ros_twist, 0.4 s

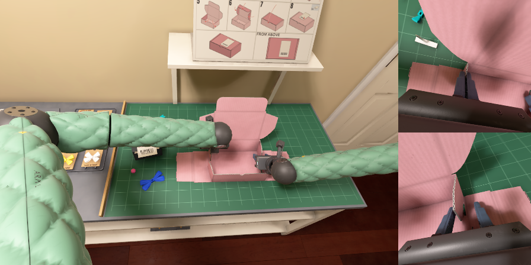R 681 -134 28, 69 0 -72, 0 -100 0, 44. L 712 97 61, 36 0 -93, 0 -100 0, 2. Base. Camera 249 223 796, 59 -9 -80, -5 -100 7

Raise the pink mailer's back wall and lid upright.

right_twist: {linear: {x: -0.006, y: 0.000, z: 0.009}, angular: {x: 0.00, y: 0.00, z: 0.00}}
right_gripper: {position: 0.044}
left_twist: {linear: {x: -0.029, y: 0.000, z: -0.018}, angular: {x: -0.01, y: -0.55, z: 0.00}}
left_gripper: {position: 0.000}
cmd_vel: {linear: {x: 0.000, y: 0.000}, angular: {z: 0.000}}
